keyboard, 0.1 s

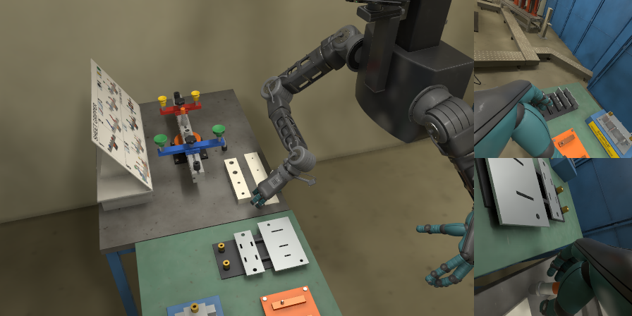R 58 1154 1112, -34 87 36, -72 0 -69, 38, tips 14 20 125, 24 73 125, 6 73 125, -10 40 66. L 393 799 597, -76 62 20, 5 -24 97, 96, tips 15 12 123, 21 -106 124, 4 -106 125, -13 -107 122. Base. Camera 1202, -2 65 76, 100 3 0

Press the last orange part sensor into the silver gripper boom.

R> x2 thumb 0 4 0 index 0 -3 0 middle 1 -3 0
